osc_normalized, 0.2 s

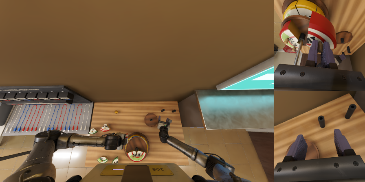R 281 -248 988, 80 -21 -56, -25 -97 0, 64. L 121 95 1107, -5 -30 -95, 98 -18 0, 12. Base. Head 0 69. Camera 216 0 1878, 36 0 -93, 0 -100 0

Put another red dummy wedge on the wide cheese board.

[0.215, -0.106, -0.067, -0.012, -0.071, 0.128, -0.36, 0.117, -0.228, 0.058, -0.002, -0.003, -0.482, 0.99, 0.000, 0.000, 0.000, 0.000, 0.000]
